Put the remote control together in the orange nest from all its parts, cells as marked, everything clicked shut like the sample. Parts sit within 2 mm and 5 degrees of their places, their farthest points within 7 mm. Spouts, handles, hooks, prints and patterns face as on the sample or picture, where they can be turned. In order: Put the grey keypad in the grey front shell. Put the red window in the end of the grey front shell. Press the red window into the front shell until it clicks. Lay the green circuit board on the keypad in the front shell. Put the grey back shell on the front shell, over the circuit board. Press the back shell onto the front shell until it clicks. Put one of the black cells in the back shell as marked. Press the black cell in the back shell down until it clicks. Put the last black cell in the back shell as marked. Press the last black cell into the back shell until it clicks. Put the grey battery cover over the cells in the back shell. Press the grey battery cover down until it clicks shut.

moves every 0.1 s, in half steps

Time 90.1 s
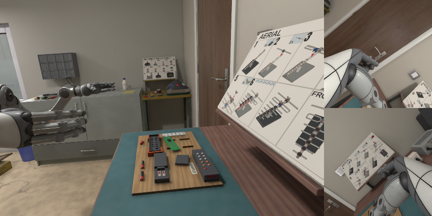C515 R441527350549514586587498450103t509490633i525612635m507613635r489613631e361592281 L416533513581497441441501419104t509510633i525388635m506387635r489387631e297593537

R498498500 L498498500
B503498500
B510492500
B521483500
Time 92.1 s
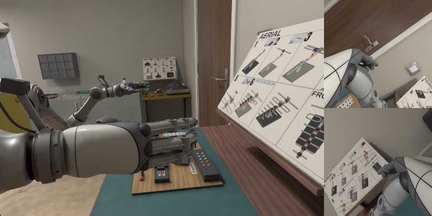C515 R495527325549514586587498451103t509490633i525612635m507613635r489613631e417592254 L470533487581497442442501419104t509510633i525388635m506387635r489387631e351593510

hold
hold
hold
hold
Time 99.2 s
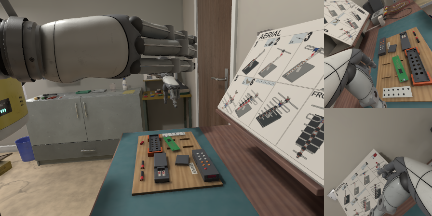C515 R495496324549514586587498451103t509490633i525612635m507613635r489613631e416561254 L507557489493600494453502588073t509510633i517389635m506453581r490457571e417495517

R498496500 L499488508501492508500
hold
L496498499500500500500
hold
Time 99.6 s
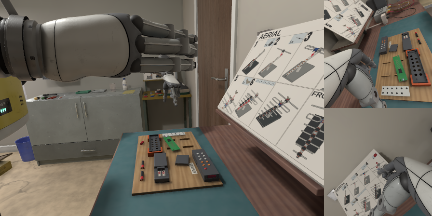C515 R496496324549514586587498451103t509490633i525612635m507613635r489613631e416561254 L507556490489599494449500586073t509510633i517389635m506453581r490457571e418493517

hold
hold
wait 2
L496496499
hold
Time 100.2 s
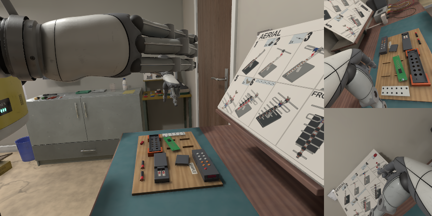C515 R496496324549514586587498451103t509490633i525612635m507613635r489613631e416561254 L506556490489599494449500586073t509510633i517389635m506453581r490457571e418493517

L496498499
hold
hold
L497508495500506500500t501495501i500503501
L497518491500512500500t501492501i499507501
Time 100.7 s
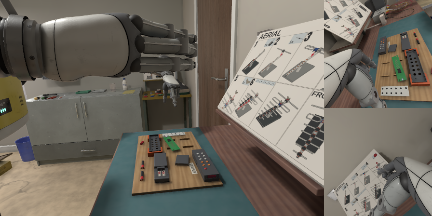C515 R495496324549514586587498451103t509490633i525612635m507613635r489613631e416561254 L506557489489599494452500588069t509507634i517391635m506453581r490457571e418494517

L500528488500518500500t502489500i500510500
L500534486500522500500t502489500i500510500
L498538486500524500500t502490500i500509499
L496538485500524498500t502491496i500509496
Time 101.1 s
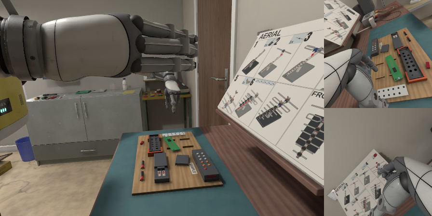C515 R496496324549514586587498451103t509490633i525612635m507613635r489613631e416561254 L506565487488599496467500595049t511494634i517405635m506453581r490457571e423499513

L496538485500522498500t502490493i499510492
L498536488500522500500t503490490i500510490
L498538488502522500500t502490492i500510492
L498538488502520500500t500495498i500501500
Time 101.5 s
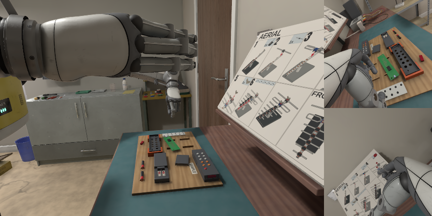C515 R496496324549514586587498451103t509490633i525612635m507613635r489613631e416561254 L507574484488599498484500599029t514481624i516418625m506453581r490457571e429505507

L498532490500516500500t500495500i501505500m500500498r500499498
L497526493500512500500t499503500i500501498m500500499r500499500
L496518497t500501498i500502497
L498512498500504498500t500500498i500500499m500500501
